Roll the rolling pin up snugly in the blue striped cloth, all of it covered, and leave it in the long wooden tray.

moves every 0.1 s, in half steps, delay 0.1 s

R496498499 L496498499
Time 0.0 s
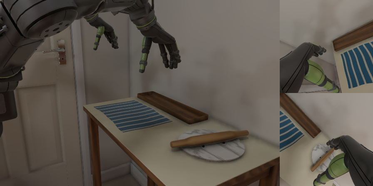C516 R514532432501600500574500568096t515488623i521606624m504606625r487607622l472604602e463493347 L461526532500600500427500432096t515512623i521394624m504394625r487393622l472396602e375505540

B504500494
R498496500 B514499480
B526498462
B536497448
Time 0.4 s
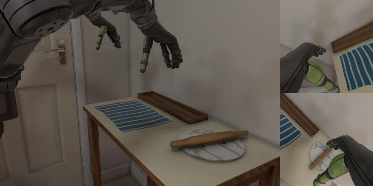C516 R517531426501600500578499563096t515488623i521606624m504606625r487607622l472604602e463493345 L470525529500600500423500436096t515512623i521394624m504394625r487393622l472396602e386505543

R507504507 B540497442
B538497444
B530498454
L490492497 B519499471
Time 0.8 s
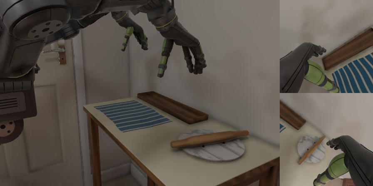C516 R530533414500600500586500551096t515488623i521606624m504606625r487607622l472604602e461493341 L498527522499600500414499449096t515512623i521394624m504394625r487393622l472396602e412505547

hold
hold
hold
hold
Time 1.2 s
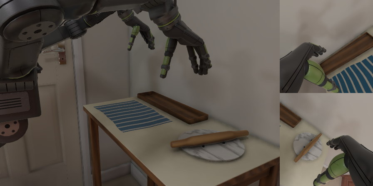C516 R530532409501600500588499548096t515488623i521606624m504606625r487607622l472604602e460494339 L501525519500600500413500451096t515512623i521394624m504394625r487393622l472396602e421504548

hold
hold
hold
hold
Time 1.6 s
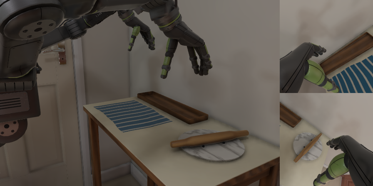C516 R531532410500600500588500548096t515488623i521606624m504606625r487607622l472604602e460493340 L503526519499600500413499451096t515512623i521394624m504394625r487393622l472396602e421505547

hold
hold
R498496502 L498496502
R498484502e500488500 L498486502e502488498
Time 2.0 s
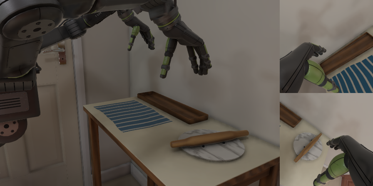C516 R530532410500600500588500548096t515488623i521606624m504606625r487607622l472604602e460493340 L502526519499600500413500451096t515512623i521394624m504394625r487393622l472396602e421505548

R498468502e500470500 L498470500e502470498
R498454500e500458500 L496454499e500456498
R496448499e500456502 L496448501e501454496
R496450501e500460502 L498452502e503458496
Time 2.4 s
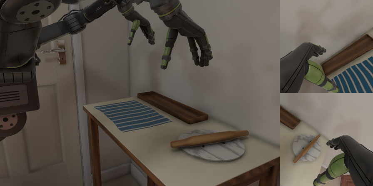C516 R530525410500600500588500548096t515488623i521606624m504606625r487607622l472604602e460487340 L502519519499600500413500451096t515512623i521394624m504394625r487393622l472396602e421499547

R496456501e500462500 L498458500e502462498
R498466500e502464498 L498466500e502464500
R498480500e503474496 L496480501e499474504
hold
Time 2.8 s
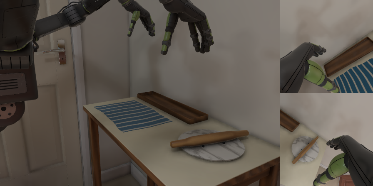C516 R530516410500600500588500548096t515488623i521606624m504606625r487607622l472604602e460477340 L502510519499600500413500451096t515512623i521394624m504394625r487393622l472396602e421489547

hold
hold
hold
hold
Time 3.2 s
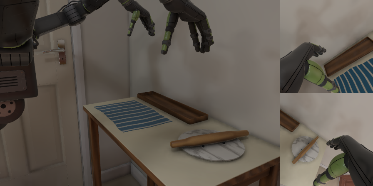C516 R530516410500600500588500548096t515488623i521606624m504606625r487607622l472604602e460477340 L502510519499600500413500451096t515512623i521394624m504394625r487393622l472396602e421489548

R498496500
R499498494502504500500
R503502482504510503500
R506506471504516503500
R510512459505522505500
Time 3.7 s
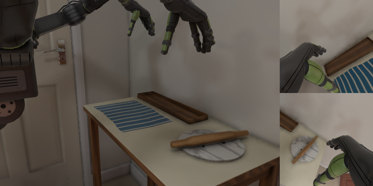C516 R531517407499600502590500543096t515488623i521606624m504606625r487607622l472604602e460480338 L502510519499600500413500451096t515512623i521394624m504394625r487393622l472396602e421489548

R511516451509526507500
R512524443511530510500
R513534441510534512500
R512542443512538514500
